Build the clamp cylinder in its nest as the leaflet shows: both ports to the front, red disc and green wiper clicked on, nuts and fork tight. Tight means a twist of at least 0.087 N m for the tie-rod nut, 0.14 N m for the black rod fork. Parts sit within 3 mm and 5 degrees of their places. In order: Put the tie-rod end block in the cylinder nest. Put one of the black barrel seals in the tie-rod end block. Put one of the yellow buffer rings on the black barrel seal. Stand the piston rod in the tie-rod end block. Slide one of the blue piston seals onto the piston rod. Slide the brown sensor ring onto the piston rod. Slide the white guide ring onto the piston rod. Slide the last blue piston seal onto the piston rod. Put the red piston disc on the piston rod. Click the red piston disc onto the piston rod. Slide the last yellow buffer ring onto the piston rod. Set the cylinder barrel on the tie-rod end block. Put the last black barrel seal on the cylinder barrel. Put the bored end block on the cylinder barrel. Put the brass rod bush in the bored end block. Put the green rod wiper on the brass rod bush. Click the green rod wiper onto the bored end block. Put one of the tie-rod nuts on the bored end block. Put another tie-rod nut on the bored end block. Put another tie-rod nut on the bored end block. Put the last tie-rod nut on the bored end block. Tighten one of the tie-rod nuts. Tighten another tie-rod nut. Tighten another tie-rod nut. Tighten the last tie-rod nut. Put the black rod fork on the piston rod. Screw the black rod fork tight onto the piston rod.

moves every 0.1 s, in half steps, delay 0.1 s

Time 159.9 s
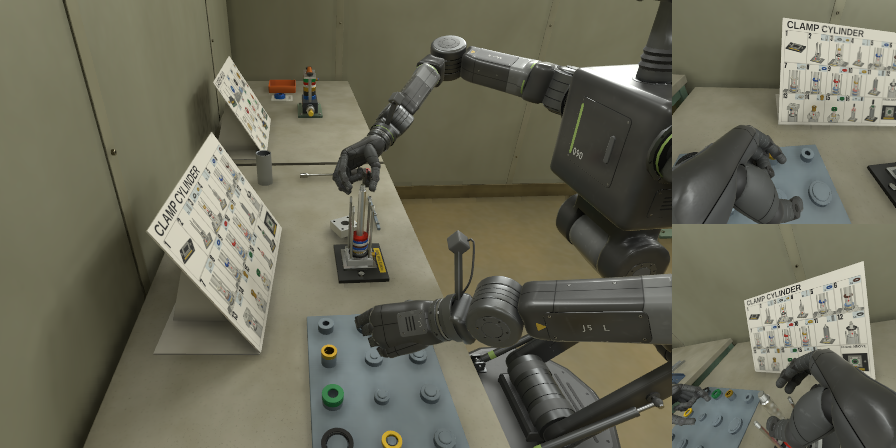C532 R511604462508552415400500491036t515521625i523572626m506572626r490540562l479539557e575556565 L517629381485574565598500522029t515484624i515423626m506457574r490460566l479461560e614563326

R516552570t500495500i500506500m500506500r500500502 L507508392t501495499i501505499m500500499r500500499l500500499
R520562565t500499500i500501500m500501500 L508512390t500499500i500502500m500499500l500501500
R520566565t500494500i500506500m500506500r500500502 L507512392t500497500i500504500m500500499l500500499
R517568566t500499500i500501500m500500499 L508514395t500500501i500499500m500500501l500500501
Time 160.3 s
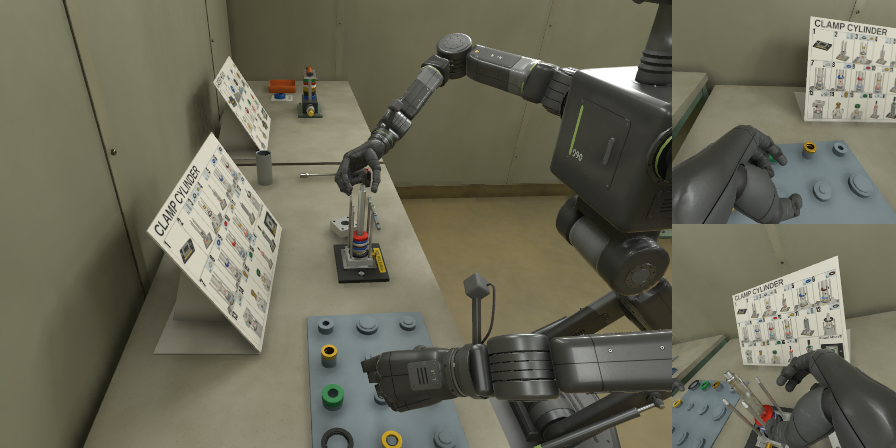C532 R514614476508552415400500491043t515518625i524576626m506577626r490540565l479539559e581558572 L518632360486574566598500521024t515480624i515426625m506457574r490460566l479461559e622572323

R518566564502502501500t500494500i500506500m500506500 L508530416499502502500
R519564562t500494500i500506500m500506500 L506548440
R512542542 L502540470
L500516489
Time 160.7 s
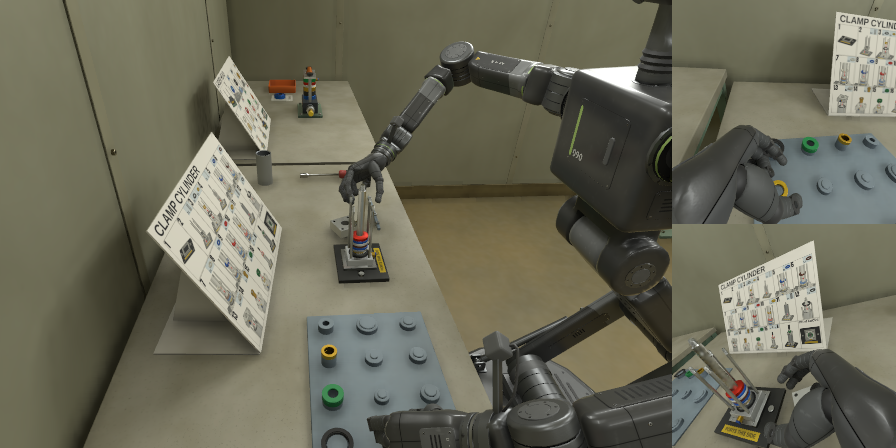C532 R517628489507553416400500492053t515513625i524581626m506581625r490540566l479539559e587564577 L520638342486574566598500520024t515480625i515426625m506457575r491460566l479461560e623578323

R503500503 L500500500
hold
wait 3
R501498503 L501496503
hold
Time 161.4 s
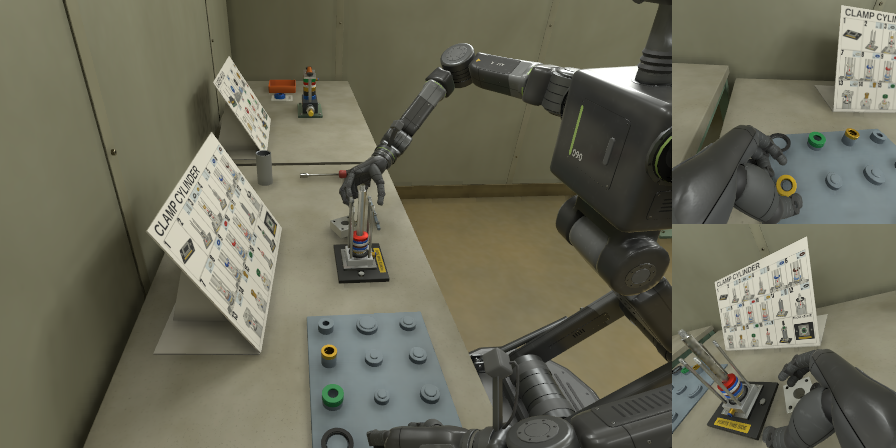C532 R517630491507553416400500492059t515510625i524584626m506584625r490540566l479539559e587564577 L520641341486574566598500520024t515480625i515425625m506457575r491460566l479461560e622579324

L501496503
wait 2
L501512503
L499526502499500497500
L499532502
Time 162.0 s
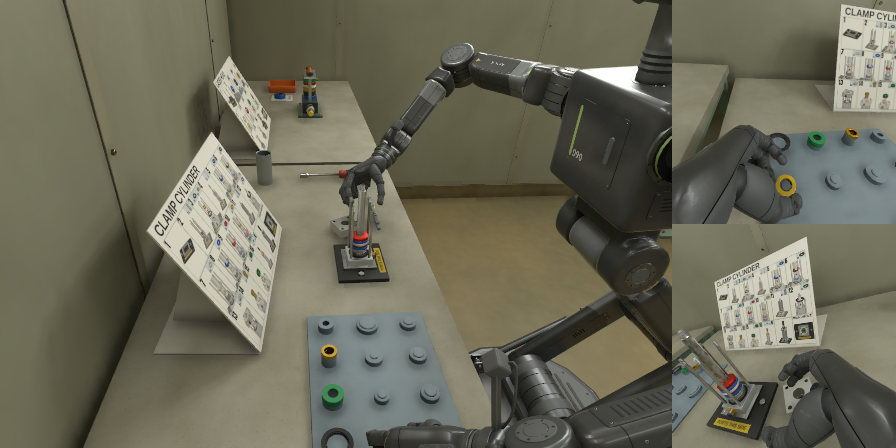C532 R517630491507553416400500492059t515510625i524584626m506584625r490540566l479539559e587564577 L520642341486574566598500520024t515480625i515425625m506457575r490460566l479461560e622579324

L500524500e494522508
Re502502501 L502512501
hold
hold
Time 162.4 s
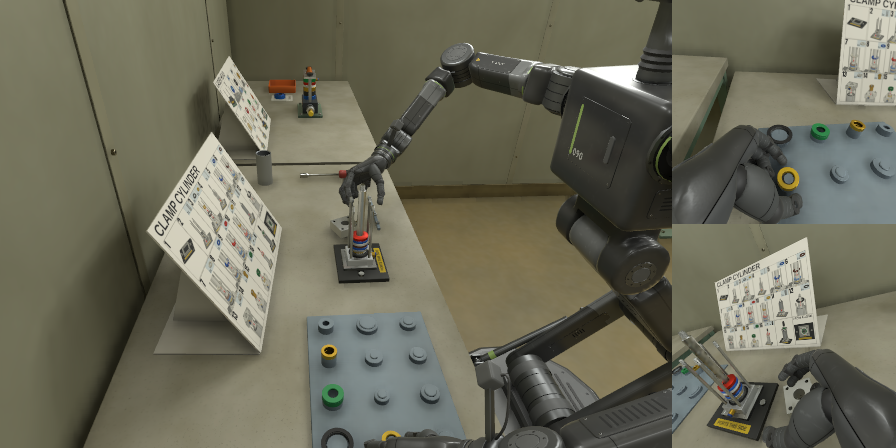C532 R517630491507553416400500492059t515510625i524584626m506584625r490540566l479539559e587564577 L519647341487575565598499520024t515480625i515425625m506457575r490460566l479461560e621583325

Lt500496499i500502500
Lt500494499i500504500
hold
Lt500496500i500504500
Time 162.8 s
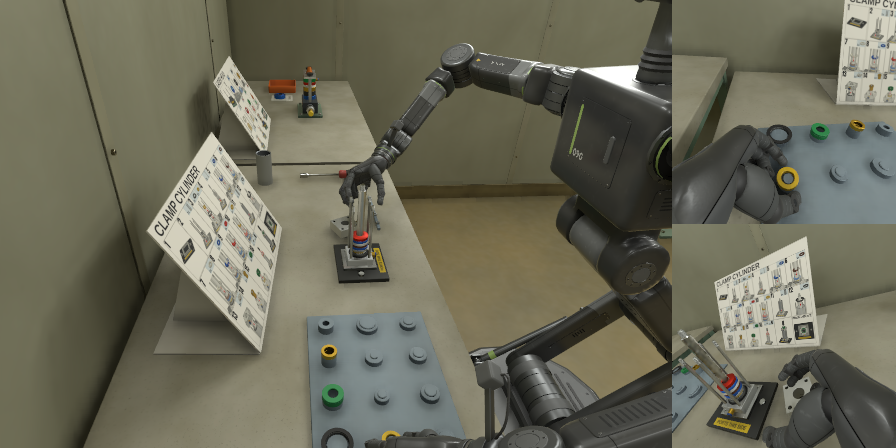C532 R517630491507553416400500492059t515510625i524584626m506584625r490540566l479539559e588565578 L519647341487575565598499520019t515477624i515428625m506457575r490460566l479461560e621583325

Lt500497500i500504500
hold
Lt500501500i499500500m500500499
Lt500497499i500503499m500500498r500500499l500500498
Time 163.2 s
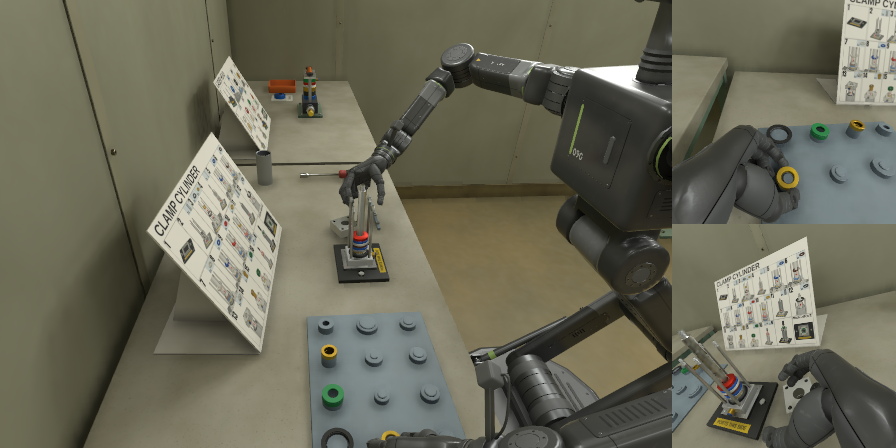C532 R517630491507553416400500492059t515510625i524584626m506584625r490540566l479539559e588565578 L519647341487575565598499520015t515474624i515431625m506457575r490460566l479461560e621583325

L502496501m500500497r500500497
L502490501m500500497l501500497
L502480501t500497500m500500497r500500497
L502468501m500500497r499499498l500499498
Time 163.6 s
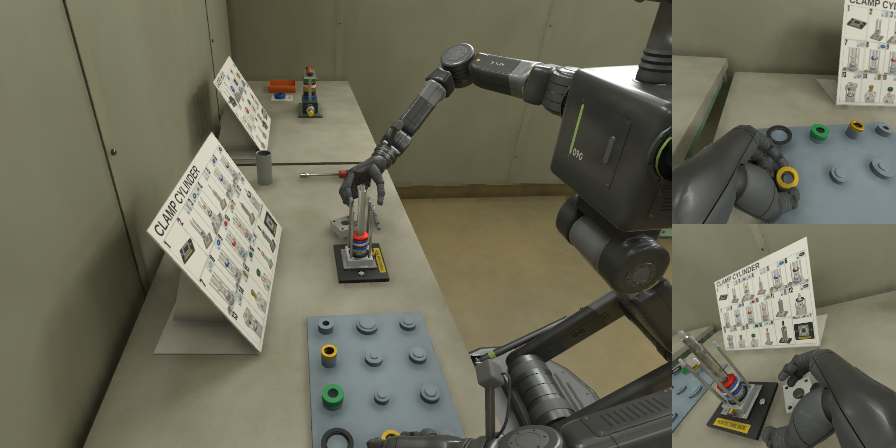C532 R517630491507553416400500492059t515510625i524584626m506584625r490540566l479539559e588565578 L519646341487575565598499520014t515473624i515432625m507457572r491460563l479461557e621583325

L502462501i500503500l500499498
L502470501m500500498r500499499
hold
hold
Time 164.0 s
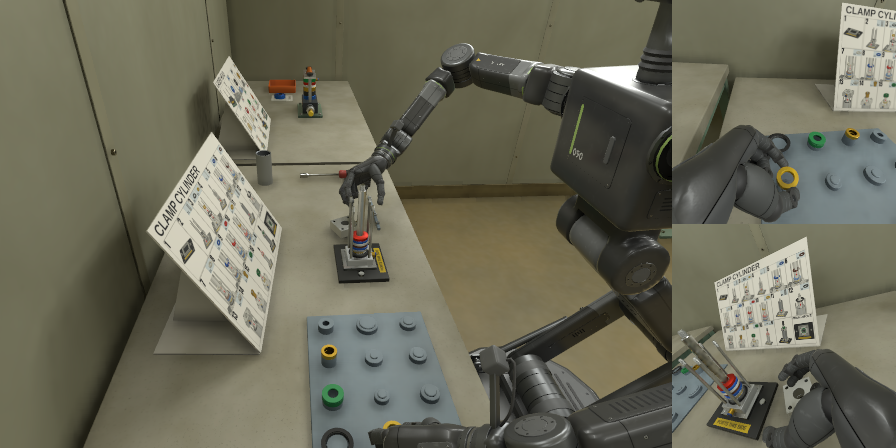C532 R517630491507553416400500492059t515510625i524584626m506584625r490540566l479539559e588565578 L519640341487575565598499520014t515473624i515432625m507457569r490459561l479460555e622580324

hold
L498476540
L498458582
L498446606
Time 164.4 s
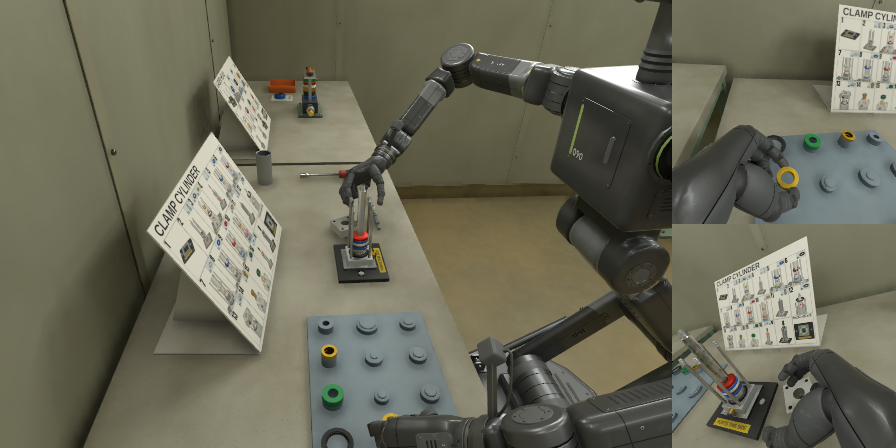C532 R517630491507553416400500492059t515510625i524584626m506584625r490540566l479539559e588565578 L519638346487574565598499520014t515473624i515432625m507457568r491459561l479460555e623579324

L498446606
L497448603e485466500
L495448602502502501500e477464503
L495448602e473466506
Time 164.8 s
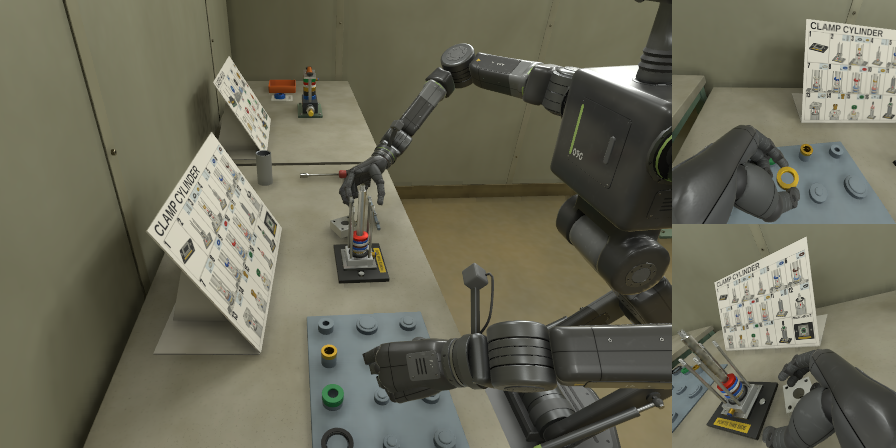C532 R517630491507553416400500492059t515510625i524584626m506584625r490540566l479539559e588565578 L518628367487575565598500520014t515473624i515432625m507457568r491459561l479460555e622573323

L496448605e470470509
L497448603e467474512
L497448603
L497448603
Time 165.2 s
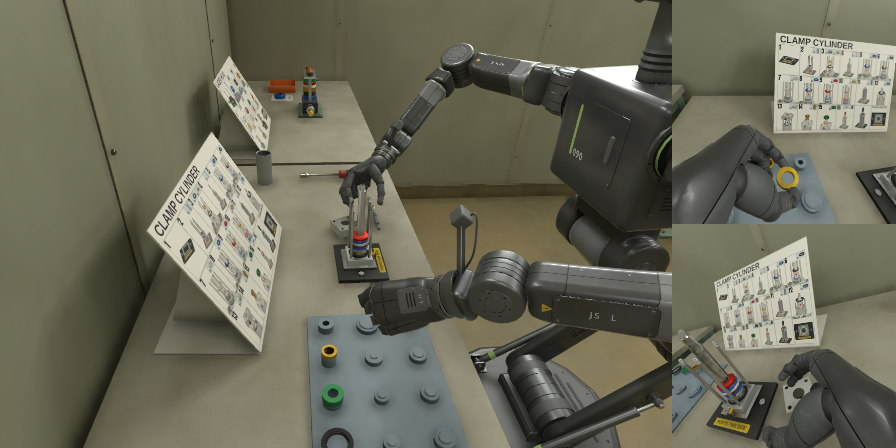C532 R517630491507553416400500492059t515510625i524584626m506584625r490540566l479539559e588565578 L517618387487574566598500519014t515473624i515432625m507457568r491459561l479460555e616567325

R502498501 L497450603
L496452605
L496454605
L496456607e437488541
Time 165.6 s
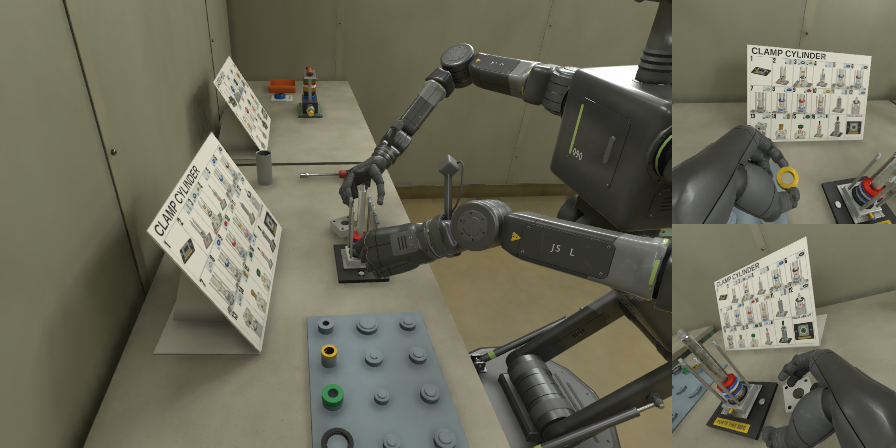C532 R517630491507553416400500492059t515510625i524584626m506584625r490540566l479539559e588565578 L515608408487574566598500519014t515473624i515432625m507457568r491459561l479460555e607564329

L496458607e435484546
L498460608e434484552
L496464607e434486559
L494462606
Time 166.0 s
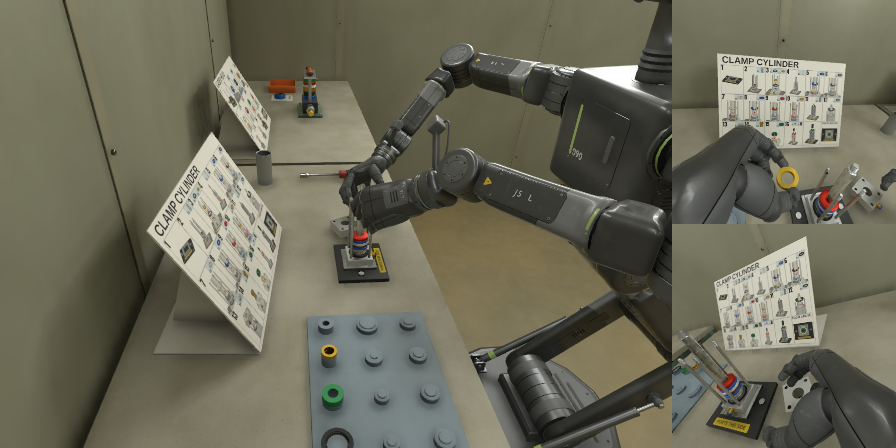C532 R517630491507553416400500492059t515510625i524584626m506584625r490540566l479539559e588565578 L514600430488574566598499519014t515473624i515432625m507457568r491459561l479460555e594562338

L496466605
L498484591499500502500
L500502572
L501510539e479502530
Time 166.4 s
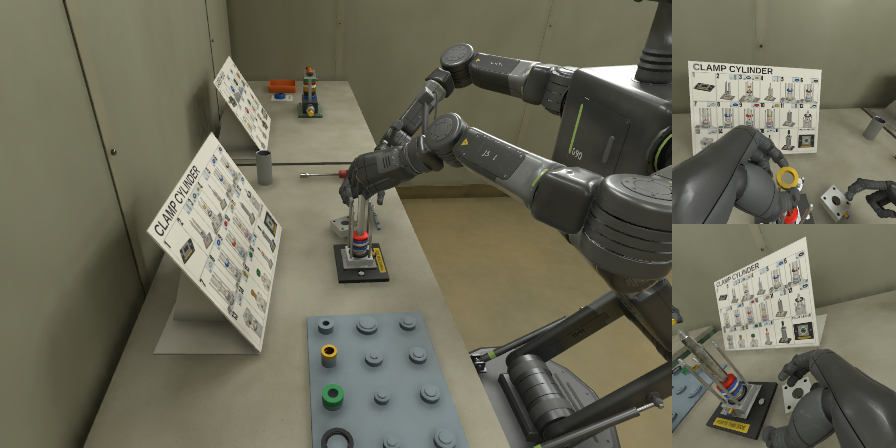C532 R517630491507553416400500492059t515510625i524584626m506584625r490540566l479539559e588565578 L513596450487575565598500519014t515473624i515432625m507457568r491459561l479460555e581560352

hold
hold
hold
hold
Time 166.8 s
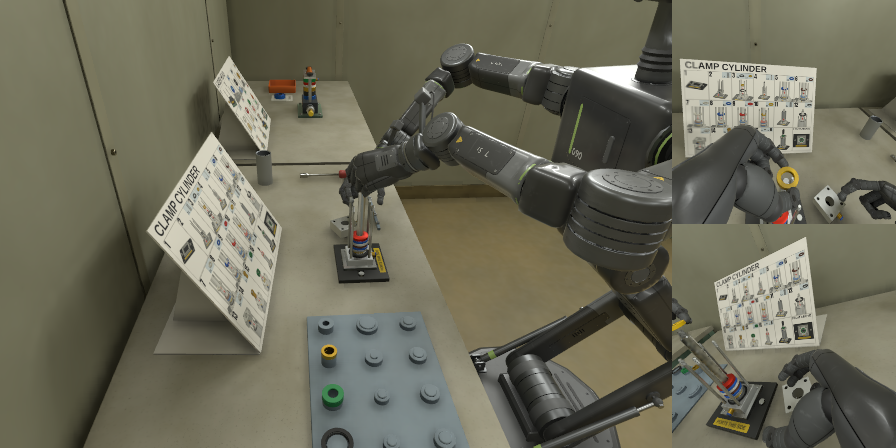C532 R517630491507553416400500492059t515510625i524584626m506584625r490540566l479539559e588565578 L513597454487574566598500519014t515473624i515432625m507457568r491459561l479460555e578560356

hold
hold
L502498496
hold
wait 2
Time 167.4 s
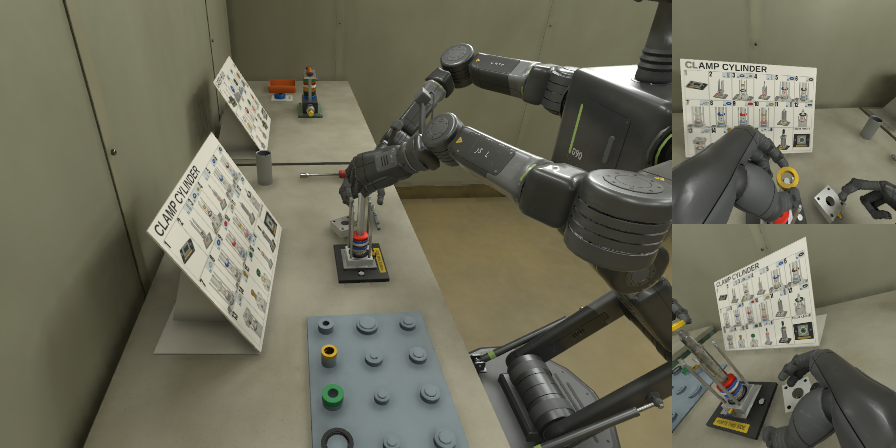C532 R517630491507553416400500492059t515510625i524584626m506584625r490540566l479539559e588565578 L512597453487574565598500519014t515473624i515432625m507457568r491459561l479460555e578560355

L503514499500498500500
L503530499
L503540499
L502542496
L503560497
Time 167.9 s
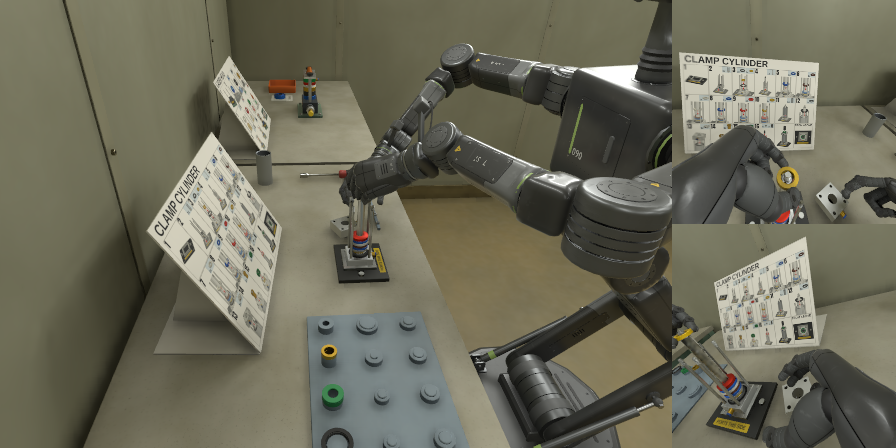C532 R517630491507553416400500492059t515510625i524584626m506584625r490540566l479539559e588565578 L512602453487575565598500520014t515473624i515432625m507457568r491459561l479460555e578563356

L503580497e501550503
L503592499e499552508
L502588501502500501500
L503572499
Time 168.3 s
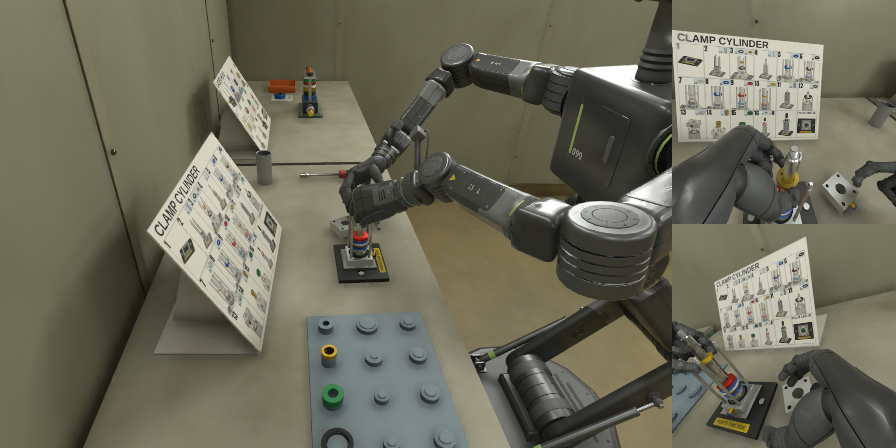C532 R517630491507553416400500492059t515510625i524584626m506584625r490540566l479539559e588565578 L512617453487575565598500520014t515473624i515432625m507457568r491459561l479460555e578572356

L503546497
L503522497t500499500i500501500
Lt500501500i500499500
Lt500502500i500499500
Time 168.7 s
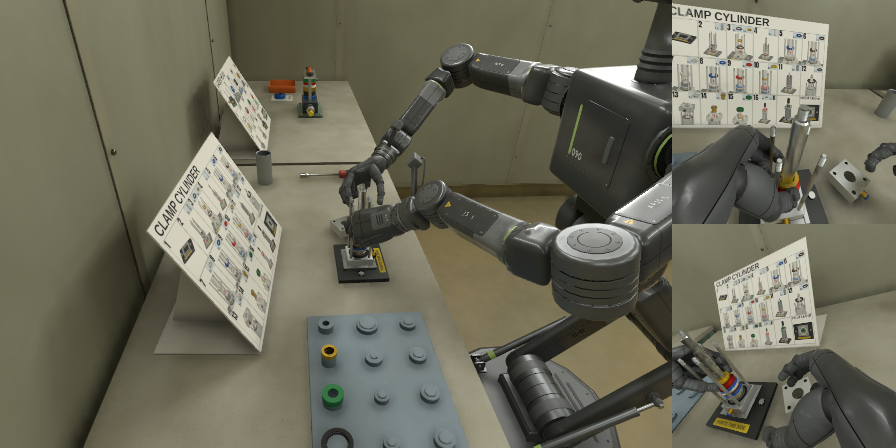C532 R517630491507553416400500492059t515510625i524584626m506584625r490540566l479539559e588565578 L513629453487574566598500520014t515473624i515431625m507457568r491459561l479460555e579580357

Lt500502500i500498500
L501498498t500503500i500498500
Lt500507500i500494500m500500501r500500501l500500501
Lt500512500i500489500m500500503r500500502l500500502
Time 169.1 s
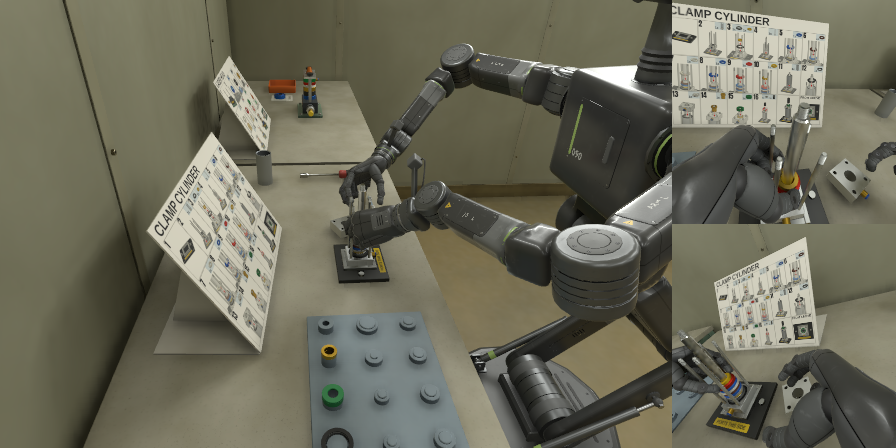C532 R517630491507553416400500492059t515510625i524584626m506584625r490540566l479539559e588565578 L513629453487574566598500520017t515475624i515429625m507457568r491459561l479460555e579580357

Lt500512500i500490500m500500504r500501503l500501503
Lm500500504r500501503
Lm500500503
Lr499500502l500500501
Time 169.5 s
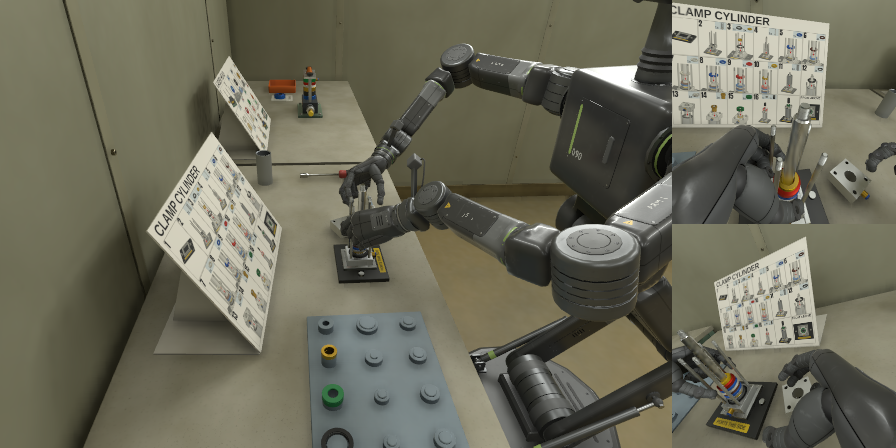C532 R517630491507553416400500492059t515510625i524584626m506584625r490540566l479539559e588565578 L512629453487574566598500520035t515487624i515419625m507457572r491460564l479461558e579581357

Ll500500501
hold
hold
L505484472
L506472444e522468459
